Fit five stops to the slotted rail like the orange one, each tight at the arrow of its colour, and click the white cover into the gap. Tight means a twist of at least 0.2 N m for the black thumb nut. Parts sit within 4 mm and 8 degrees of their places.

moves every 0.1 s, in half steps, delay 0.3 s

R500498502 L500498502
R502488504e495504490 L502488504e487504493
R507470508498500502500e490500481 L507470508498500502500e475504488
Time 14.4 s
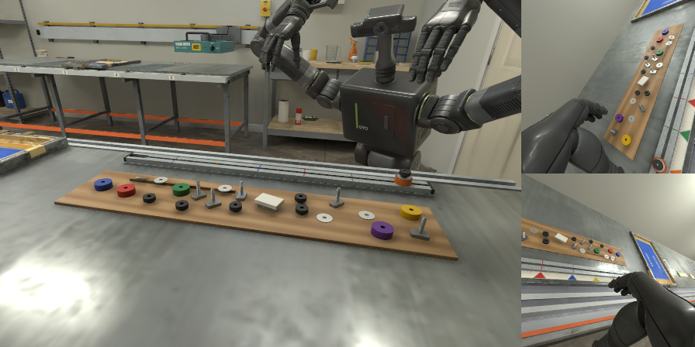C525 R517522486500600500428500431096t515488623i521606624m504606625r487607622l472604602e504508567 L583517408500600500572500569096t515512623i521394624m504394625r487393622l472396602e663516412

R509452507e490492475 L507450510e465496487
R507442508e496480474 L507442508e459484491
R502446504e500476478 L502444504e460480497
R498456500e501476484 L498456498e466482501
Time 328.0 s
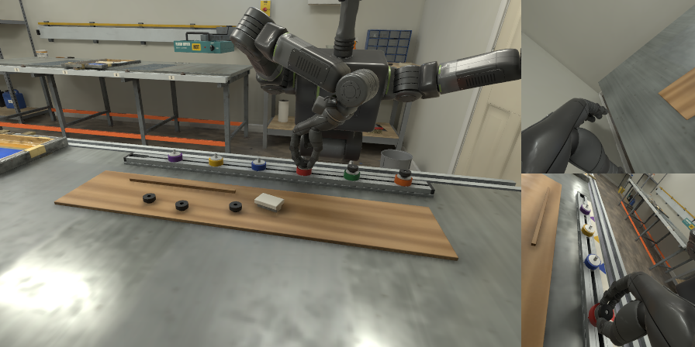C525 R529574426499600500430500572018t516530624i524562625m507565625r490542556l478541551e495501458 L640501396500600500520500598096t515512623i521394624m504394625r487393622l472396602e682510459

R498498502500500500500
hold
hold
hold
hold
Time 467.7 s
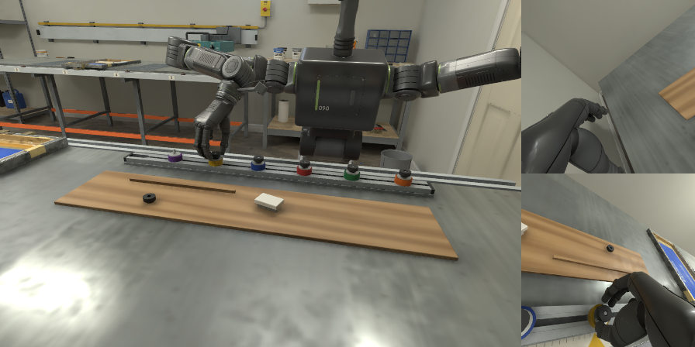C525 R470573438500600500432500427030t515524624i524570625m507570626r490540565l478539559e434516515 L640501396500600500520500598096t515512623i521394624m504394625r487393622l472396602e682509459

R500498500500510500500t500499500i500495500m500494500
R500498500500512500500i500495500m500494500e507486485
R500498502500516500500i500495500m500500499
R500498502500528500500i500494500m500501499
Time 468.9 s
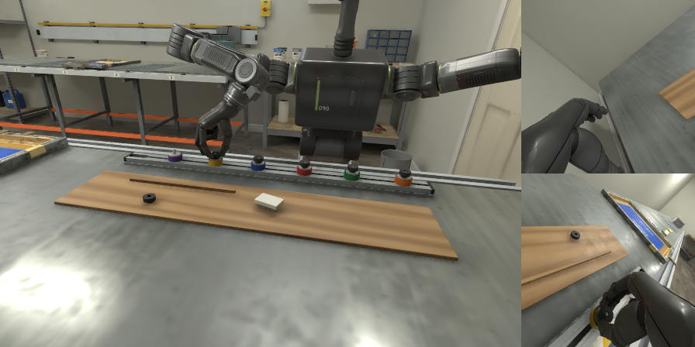C525 R470573437500600499401500487017t510528624i524558625m507563626r490540563l479539557e442507497 L640502396500600500520500598096t515512623i521394624m504394625r487393622l472396602e682509459

R500498506502538498500t513525491i497490496l500500498
R500498504502528498500t514525491m498480490r500501497l500501498
R500498504500524498500
R500498504500522500500
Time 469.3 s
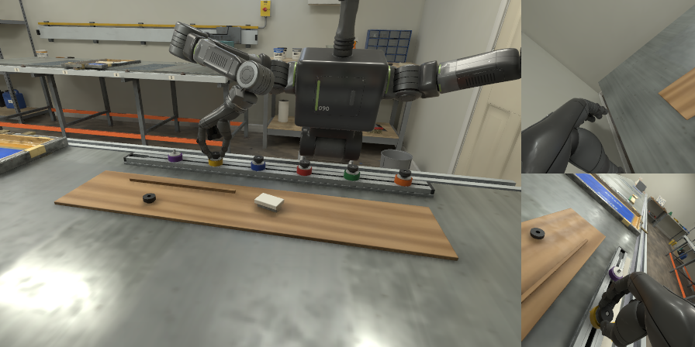C525 R470573437500600500403500524016t509530623i525557625m508563626r490540559l479540554e446507490 L640501396500600500520500598096t515512623i521394624m504394625r487393622l472396602e682509459

R500498504500520500500t515526491m496479490r499501499l500501498
R502498504500518500500t517526490
hold
R500498502500498500500t519526490r500501499
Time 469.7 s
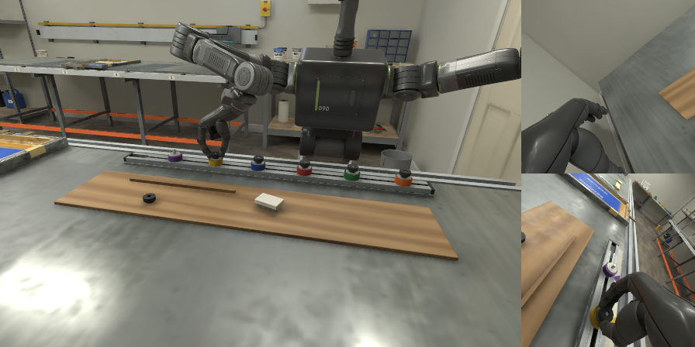C525 R470573437499600500408500538016t507529623i525557625m509563626r490541557l479541552e447508488 L640501396500600500520500598096t515512623i521394624m504394625r487393622l472396602e682509459

hold
hold
hold
hold
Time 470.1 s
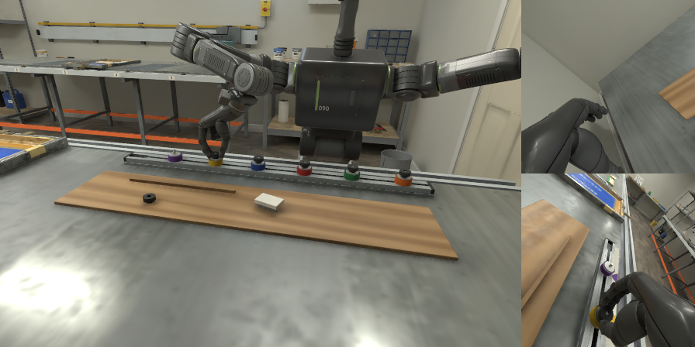C525 R470573437499600500408499540016t511529624i524558625m507563626r490542556l478541551e448508487 L640501396500600500520500598096t515512623i521394624m504394625r487393622l472396602e682509459

R498496502500502498500t513521493i497491497m498483492r500501500
Rt506508498i499497499m499493497e504488502
R500494502500502498500t500499500i500501500m501500500r500499500
R500492502m501501500r500499500e510480499
R500492502t501499500i500502500m501502500e506488500
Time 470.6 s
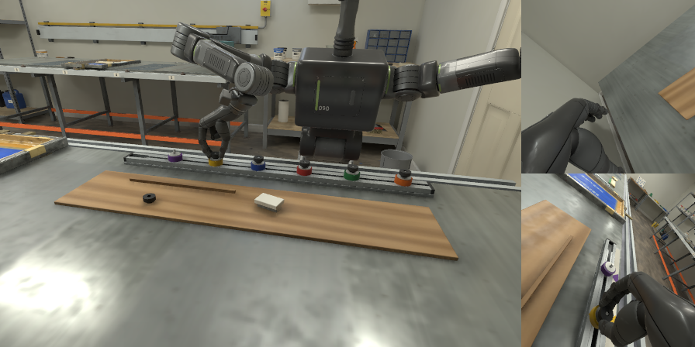C525 R470573437500600500408500539017t511529624i524558625m506563626r490543556l478541551e448507488 L640501396500600500520500598096t515512623i521394624m504394625r487393622l472396602e682510459

R500486502t501498500i500502500
R498468500t501496500i500506500m500505499r500500501l500500501
R494452494500496500500t502491500i500514499m499510498r500500503l500499503
R484454479500484500500t503488500i499517500m499513499r500499504
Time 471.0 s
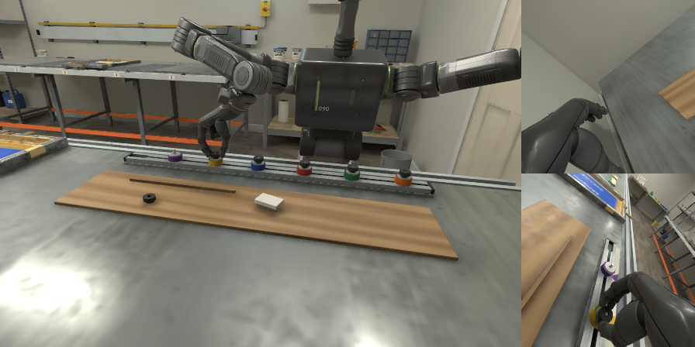C525 R470573437500600500408500540022t511527624i525561625m507566627r490542556l478541551e449504488 L640501396500600500520500598096t515512623i521394624m504394625r487393622l472396602e682510459

R473468462500472500500t503492500i499512500r500499507l501498505
R466484450500464500500m500504500l500499504
R462494445498462500500r500500504
R462498445498462500500r500500502l500500502e498502500
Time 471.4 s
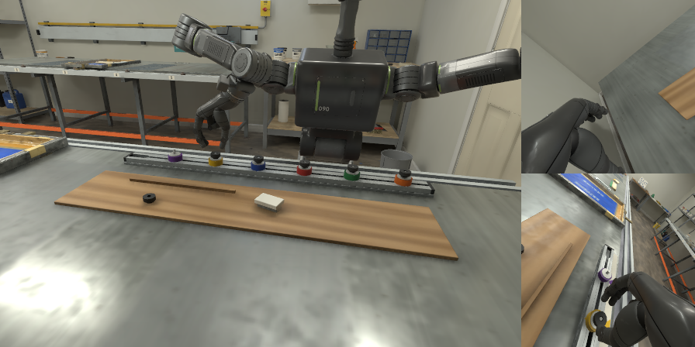C525 R468564434500600500406500533045t514517624i524576625m506577625r490541560l478540554e449502490 L640501396499600500520500598096t515512623i521394624m504394625r487393622l472396602e682510459

R464498445498460500500r500500502e496504502
R464496447498460502500l501500502e494514498
R464500447498462502500
R464500445498462500500
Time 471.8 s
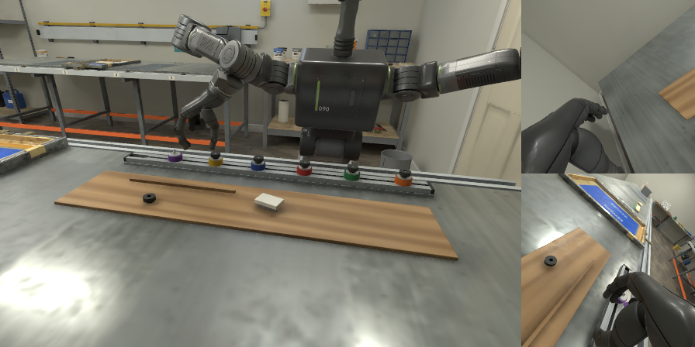C525 R460563423501600500400501508049t515515624i524578625m507579625r490541565l478539558e448503490 L640501396500600500520500598096t515512623i521394624m504394625r487393622l472396602e682509459

R464500447498460500500
R462498447498460500500
R462498447498462500500
R462498445498462500500
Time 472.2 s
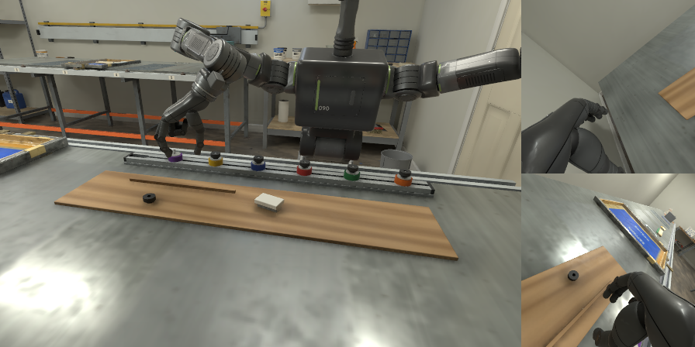C525 R453563411501600500402501480049t515515624i524578625m507579625r490541566l479539559e447506490 L640501396500600500520500598096t515512623i521394624m504394625r487393622l472396602e682509459

R466500444498462500500
R468508448498462500500
R470518454498468500500
R480528471498478500500
